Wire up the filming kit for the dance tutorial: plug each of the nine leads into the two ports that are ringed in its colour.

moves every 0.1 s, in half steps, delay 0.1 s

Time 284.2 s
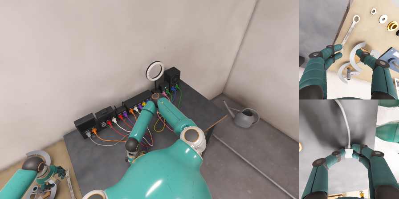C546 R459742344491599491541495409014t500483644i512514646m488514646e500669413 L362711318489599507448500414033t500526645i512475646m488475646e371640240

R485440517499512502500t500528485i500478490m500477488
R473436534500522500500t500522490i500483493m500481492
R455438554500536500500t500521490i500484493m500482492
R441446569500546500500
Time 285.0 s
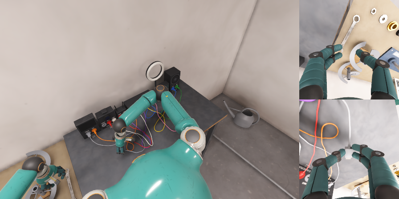C546 R439723367487599496488494401014t500483644i512515646m488514646e505656415 L362711318489599507448500414033t500526645i512475646m488475646e371640240

R427500589502566501500t500523489i500482492m500480491e480500491
R429504586502564501500t500526487i500480491m500478490e473506487
R428506587502558501500t500529485i500477490m500476488e466508484
R430510587502550501500t500530484i500476489m500475487e461510479
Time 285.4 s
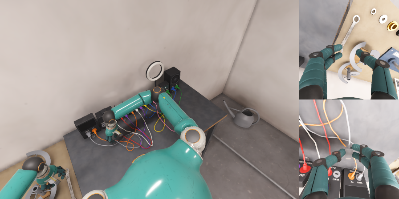C546 R423723386487599503442495419014t500483644i512514646m488514646e500657413 L362710318488599507448500414033t500526645i512475646m488475646e371640240

R441520574502540501500e462518478
R450520563503530504500e464516478
R466520544502516501500
R480514528t500527486i500478490m500476489
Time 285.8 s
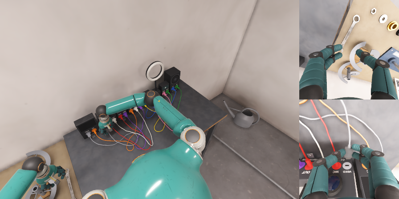C546 R411727401488599506422495437013t500484644i512514646m488514646e492660408 L362710318488599507448500414033t500526645i512475646m488475646e371640240

R489506515t500524488i500480491m500478490
R497504507501500503500t500521491i500484493m500481492
R499502502
hold
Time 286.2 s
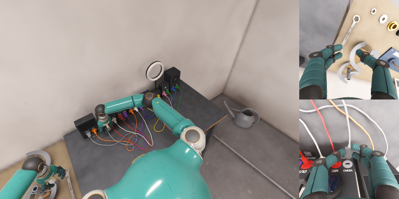C546 R409729404488599506422495438014t500483644i512514646m488514646e490662407 L362710318488599507448500414033t500526645i512475646m488475646e371640240

hold
hold
hold
R493502510503498504500
R487504523505496509500
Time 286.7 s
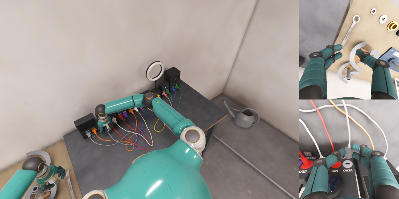C546 R409729404487599507422494438014t500483645i512514646m488514646e490662407 L362710318488599507448500414033t500526645i512475646m488475646e371640240

R486510524503498508500
R487512523502498505500
R490514517
R492514512
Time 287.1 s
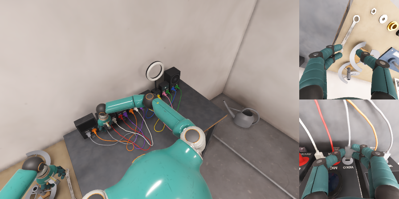C546 R406731409483598509423492436014t500483645i512514646m488514646e490664407 L362710318488599507448500414033t500526645i512475646m488475646e371640240

R493510510
R493504510
R493500510
R494502508
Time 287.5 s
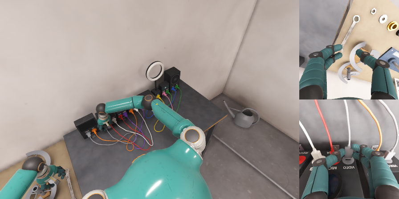C546 R404732412482598509424492436014t500483645i512514646m488514646e489666406 L362710318488599507448500414033t500526645i512475646m488475646e371640240

R494502508502500501500
R493500510t500523489i500482493m500480491
R491500514502502501500t500526486i500480491m500478489
R490498515t500529484i500477489m500476488
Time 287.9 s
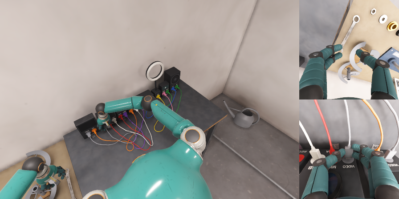C546 R403733413482598509424492436014t500483645i512515646m488514646e488666405 L362710318488599507448500414033t500526645i512475646m488475646e371640240

R493498514t500530483i500476488m500475487
Rt500529484
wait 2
R491498518503502504500t500532481i500473486m500472485
R489498524t500533481m500471485
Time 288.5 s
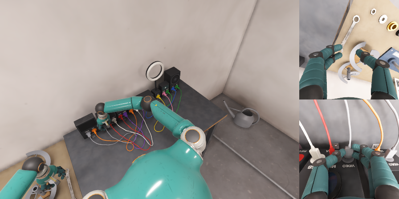C546 R403733413483598509423492436013t500484644i512515646m488514646e487666404 L362710318488599507448500414033t500526645i512475646m488475646e371640240

Rt500533480i500472486m500472485
R492500516
R495500511
R498502508
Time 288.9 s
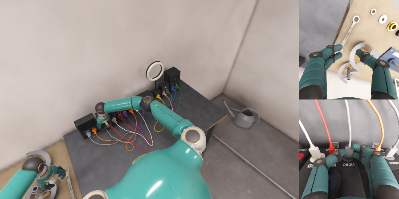C546 R402732414482598509423492437013t500484644i512514646m488514646e486666404 L362710318488599507448500414033t500526645i512475646m488475646e371640240

hold
R497500507
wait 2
R495500511
R493500514
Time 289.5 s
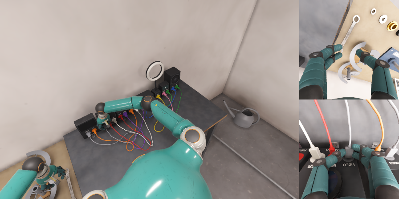C546 R403732414482598509423492437013t500484644i512514646m488514646e487666405 L362710318488599507448500414033t500526645i512475646m488475646e371640240

R492500516
R489500519
hold
R491500518
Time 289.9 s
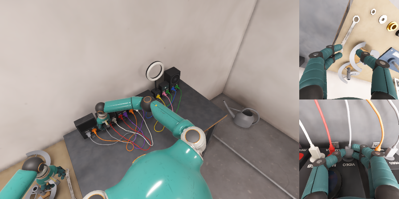C546 R402732414482598509423492437013t500484644i512514646m488514646e486667404 L362710318488599507448500414033t500526645i512475646m488475646e371640240

R494500513
R498502508
R498502508
R497502507
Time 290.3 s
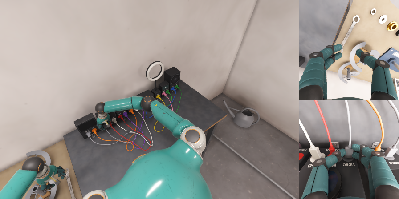C546 R403732414482598509423492437013t500484644i512514646m488514646e487666404 L362710318488599507448500414033t500526645i512475646m488475646e371640240

hold
hold
R498500504t500518492i500486494m500485494
R501500503t500499500i500499500m500499500
R502502501t500498500i500501500m500501500
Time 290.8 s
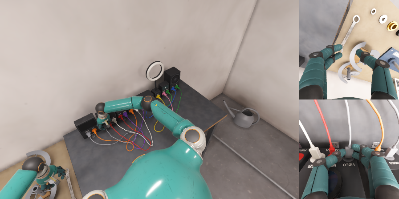C546 R403732414482598509423492437013t500484644i512514646m488514647e487666405 L362710318488599507448500414033t500526645i512475646m488475646e371640240

Rt500498500i500502500m500502500
Rt500497500i500503500m500503500
R502498501i500503500
R507480494m500502499e506480505
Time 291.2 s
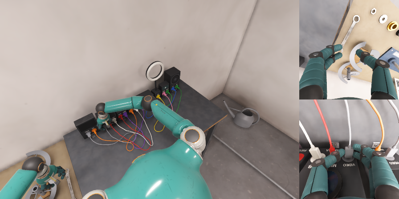C546 R403733414481598510423492437019t500481644i512517646m488517647e488666405 L362710318488599507448500414033t500526645i512475646m488475646e371640240

R517462488t500498500i500505500m500505500
R535456492500502500500t500494501i500509500m500510500
R554464499499504497500t500493501m500509500
R576472507499506497500
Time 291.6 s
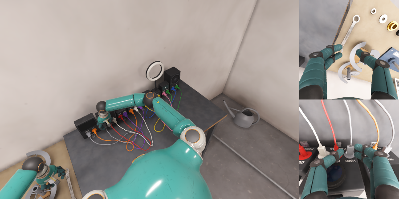C546 R407726412481598511422492437028t500477644i512522646m488522647e492661408 L362711318489599507448500414033t500526645i512475646m488475646e371639240

R597484510499510497500
R612488515499514497500t500498500e598478542
R618486516499514497500e605474534
R619486514497516496500e605476525
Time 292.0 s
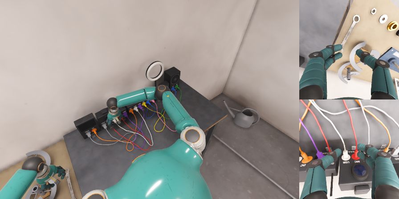C546 R427721415484598512418493443039t500472645i512528646m488528647e510656417 L362711318489599507448500414033t500526645i512475646m488475646e371640240

R621486515498518495500
R621488515498518495500
R617486515497518496500
R620486517498520495500
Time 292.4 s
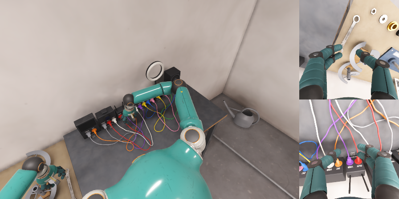C546 R454718418487598514411495454040t500471645i512528646m488528647e534652421 L362711318489599507448500414033t500526645i512475646m488475646e371640240

R620486517498520495500e610478483
R618486516498518495500e605476474
R620486517498518495500e609478465
R620486517498518495500e606478457
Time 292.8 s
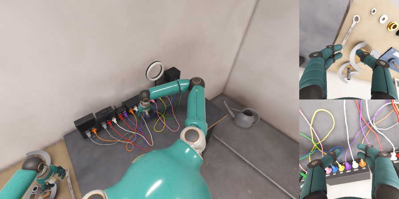C546 R480715422492599514405497467040t500471645i512528646m488528647e558647418 L362710318489599507448500414033t500526645i512475646m488475646e371640240

R620486517499516497500
R618486516499514497500
R615488514499512497500
R601486515499510497500
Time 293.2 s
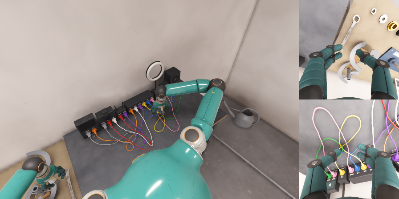C546 R506712426496599514402499479040t500471645i512528646m488528647e581643406 L362711318489599507448500414033t500526645i512475646m488475646e371639240

R585488512499508497500
R558492508
R539496505
R520498505
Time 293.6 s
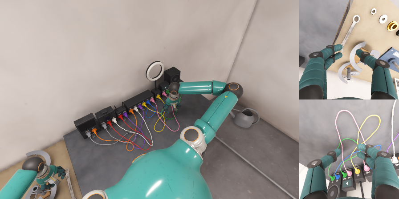C546 R525710428497599514401500485040t500471645i512528646m488528647e595640394 L362710318489599507448500414033t500526645i512475646m488475646e371639240

hold
R500500500
hold
R496500498t500504500i500496500m500496500
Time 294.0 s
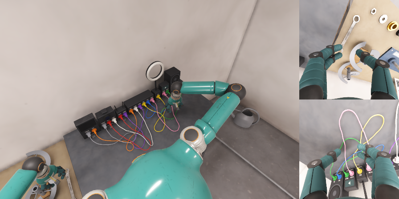C546 R527710428498599514401500485040t500471645i512528646m488528647e596639392 L362711318488599507448500414033t500526645i512475646m488475646e371639240

R475504497500498500500m500495500
R450506494t500504500i500496500m500495500
R421510489500494500500t500504499m500497499
R398512487500492500500t500514496i500489497m500489497
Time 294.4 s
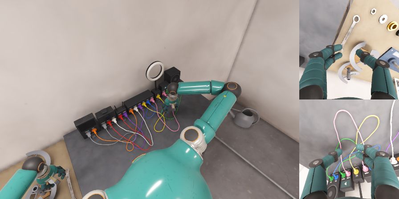C546 R520711427498599514401500483032t500475645i512524646m488523647e593640396 L362710318488599507448500414033t500526645i512475646m488475646e371639240

R383514485501490503500t500504499i500497499m500496499e409516572
R382514484501488503500t500511496i500490497m500490497
R382512482501486503500t500494503i500504502m500505502
R380514483501486503500
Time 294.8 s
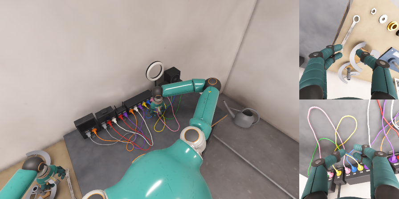C546 R495714424496599514403499475015t500485642i512517644m488516644e574644411 L362711318488599507448500414033t500526645i512475646m488475646e371640240

R382514484501486503500t500492503e391518539
R382514484501484503500e387514528
R382514484501484503500e387516519
R382514484501484503500e391516510
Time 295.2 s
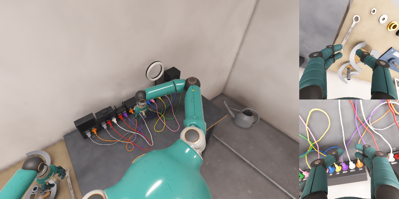C546 R469717420493599514407498464028t500477646i512522647m488522647e549648420 L362711318488599507448500414033t500526645i512475646m488475646e371640240

R380514483501484503500
R382514484501484503500
R380514483500486504500
R382514484502486505500
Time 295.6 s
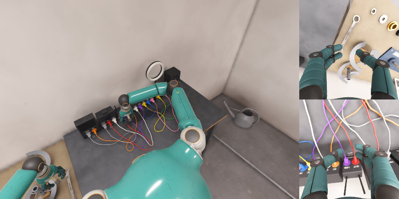C546 R443720416490599512411497454028t500477646i512522647m488522647e524653421 L362710318488599507448500414033t500526645i512475646m488475646e371640240

R382514482503488504500
R387512482501490503500e398514458
R400510486501492503500e412510456
R418508492501494503500
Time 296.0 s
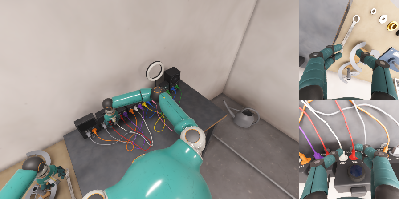C546 R417722412488599511416496446028t500477646i512522647m488522647e501657413 L362710318488599507448500414033t500526645i512475646m488475646e371640240

R443508495
R463502498
R480500500
R491500500
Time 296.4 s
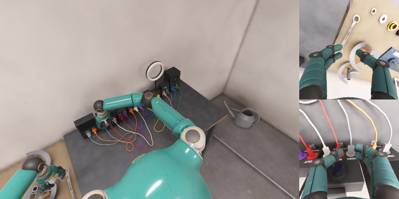C546 R406724411487599511417495445028t500477646i512522647m488522647e489660406 L362711318488599507448500414033t500526645i512475646m488475646e371640240

hold
hold
hold
R496512503
R492524507502500501500
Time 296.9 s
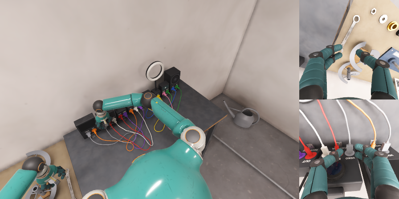C546 R405724411486598511417495445028t500477646i512522647m488522647e488660405 L362710318488599507448500414033t500526645i512475646m488475646e371640240

R491530509
R491528509
R492526507500502500500
R495520506
